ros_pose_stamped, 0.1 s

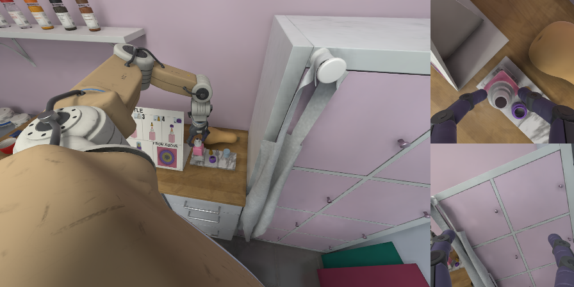R 334 -340 451, 78 63 -7, 55 -73 -40, 126, tips 0 -74 146, 0 74 147. L 346 510 127, 2 22 -98, 100 -7 0, 42, tips 0 30 146, 0 -29 146. Base. Head 49 47. Camera 66 60 672, 45 52 -73, 75 -66 0
right_pose: {position: {x: 0.3340, y: -0.3396, z: 0.4506}, orientation: {x: -0.726, y: -0.095, z: -0.582, w: 0.355}}
right_gripper: {position: 0.1261}
right_thumb: {thumb_x: 0.0000, thumb_y: -0.0744, thumb_z: 0.1461}
right_index: {index_x: 0.0000, index_y: 0.0736, index_z: 0.1467}
left_pose: {position: {x: 0.3463, y: 0.5101, z: 0.1272}, orientation: {x: -0.726, y: -0.679, z: -0.082, w: 0.076}}
left_gripper: {position: 0.0420}
left_thumb: {thumb_x: 0.0000, thumb_y: 0.0298, thumb_z: 0.1460}
left_index: {index_x: 0.0000, index_y: -0.0288, index_z: 0.1460}
base: {forward: 0.0000, left: 0.0000, turn_left: 0.000}
head: {pan: 0.850, tilt: 0.815}

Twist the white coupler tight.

right_pose: {position: {x: 0.3342, y: -0.3398, z: 0.4506}, orientation: {x: -0.725, y: -0.095, z: -0.582, w: 0.355}}
left_pose: {position: {x: 0.3471, y: 0.5106, z: 0.1279}, orientation: {x: -0.526, y: -0.843, z: -0.059, w: 0.095}}
left_gripper: {position: 0.0435}
left_thumb: {thumb_x: 0.0000, thumb_y: 0.0308, thumb_z: 0.1460}
left_index: {index_x: 0.0000, index_y: -0.0296, index_z: 0.1470}
base: {forward: 0.0001, left: -0.0001, turn_left: 0.000}
head: {pan: 0.848, tilt: 0.814}
